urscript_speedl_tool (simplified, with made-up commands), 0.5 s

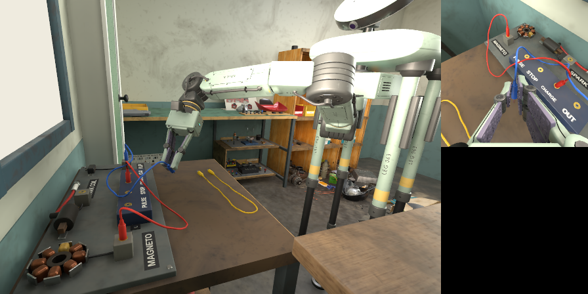R -116 203 552, -19 75 -64, -96 -1 28, 10. Base. Camera 310, 1 27 96, 100 -5 0

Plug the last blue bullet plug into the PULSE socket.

speedl(in_tool([0.060, 0.038, 0.059, -0.27, 1.10, 0.14]), a=5)
rq_move(255)
set_base([0.000, 0.000, 0.000])
